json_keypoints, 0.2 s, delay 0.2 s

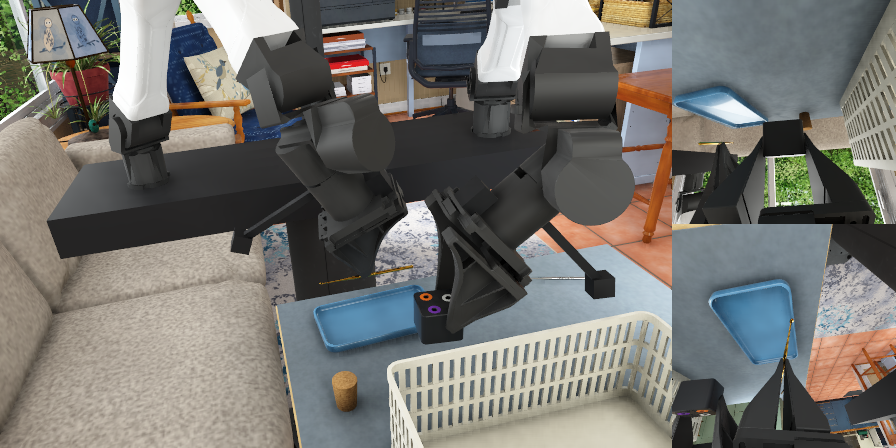R 370 -20 817, -5 52 -86, -97 16 16, 3. L 490 46 826, -10 -75 -66, 99 -13 -1, 44. Camera 907 -135 1163, -88 14 -46, 20 98 -8
{"right": {"points": [376.6, -81.9, 919.5, 381.3, -21.9, 815.1, 359.2, -18.3, 818.6]}, "left": {"points": [502.6, 135.9, 904.5, 522.1, 42.0, 825.5, 458.7, 50.2, 826.0]}}

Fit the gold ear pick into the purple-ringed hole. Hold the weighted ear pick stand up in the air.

{"right": {"points": [381.6, -97.3, 928.9, 377.2, -34.3, 826.3, 362.0, -24.6, 834.9]}, "left": {"points": [500.7, 139.5, 904.8, 513.6, 45.8, 826.3, 460.7, 53.6, 826.6]}}
